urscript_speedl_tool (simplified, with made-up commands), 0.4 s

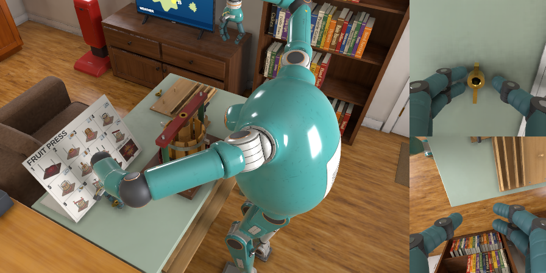R 119 762 1347, -1 100 0, -78 0 62, 38, tips 0 -28 145, 12 27 146, -12 26 146. L -342 1121 749, 3 100 0, -88 3 47, 32, tips 0 27 146, 12 -22 147, -12 -23 147. Base. Camera 1129, 0 71 70, 100 0 0

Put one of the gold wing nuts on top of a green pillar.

right: speedl(in_tool([0.000, 0.000, 0.000, 0.00, 0.00, 0.00]), a=5)
right: rq_move(178)
right: set_thumb([0.000, 0.000, 0.000])
right: set_index([0.000, 0.000, 0.000])
right: set_middle([0.000, 0.000, 0.000])
left: speedl(in_tool([0.000, 0.000, 0.000, 0.00, 0.00, 0.00]), a=5)
left: rq_move(221)
left: set_thumb([0.000, -0.014, 0.000])
left: set_index([0.000, 0.018, 0.000])
left: set_middle([0.000, 0.015, 0.000])
set_base([0.000, 0.000, 0.000])
